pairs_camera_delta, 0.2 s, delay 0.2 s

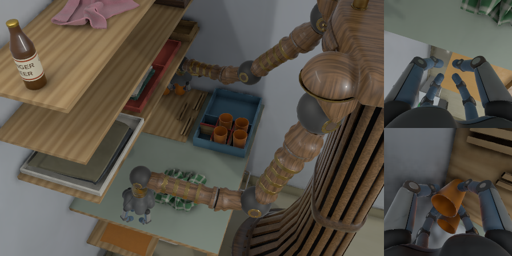R -70 -263 2293, -6 22 97, -76 62 -19, 66, tips 0 -41 179, 45 0 179, 0 45 180, -47 0 179. L -226 353 1640, -15 63 76, 75 -43 50, 37, tips 0 28 179, 28 0 179, 0 -28 179, -29 0 179. Base. Camera 1594, -2 -68 -74

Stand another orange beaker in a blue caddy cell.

R: position x=-2 y=+5 z=-8 grip=-19 thumb thumb_x=+0 thumb_y=+7 thumb_z=-4 index index_x=-17 index_y=+0 index_z=-5 middle middle_x=+0 middle_y=-17 middle_z=-6 ring ring_x=+15 ring_y=+0 ring_z=-5 | L: position x=+0 y=+0 z=+0 grip=+1 thumb thumb_x=+0 thumb_y=+0 thumb_z=+0 index index_x=+0 index_y=+0 index_z=+0 middle middle_x=+0 middle_y=+0 middle_z=+0 ring ring_x=+0 ring_y=+0 ring_z=+0 | base forward=+0 left=+0 turn_left=+0.0
